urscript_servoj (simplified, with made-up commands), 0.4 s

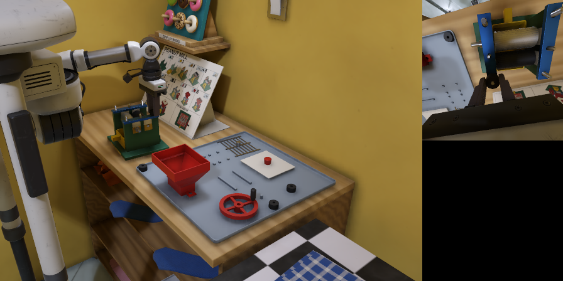R joints -81 92 82 111 85 97 155, 657 202 147, 0 0 -100, 9 100 0, 28. Torso joints 626. Base. Camera -77 -887 693, 61 65 -46, 73 -68 1
servoj([-1.4157, 1.6010, 1.4257, 1.9315, 1.4906, 1.6959, 2.7115])
rq_move(191)
set_torso([0.626])
set_base([0.000, 0.000, 0.0000])

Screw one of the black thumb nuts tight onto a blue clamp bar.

servoj([-1.4153, 1.5988, 1.4238, 1.9312, 1.4921, 1.6981, 2.8360])
rq_move(158)
set_base([0.000, 0.000, -0.0001])
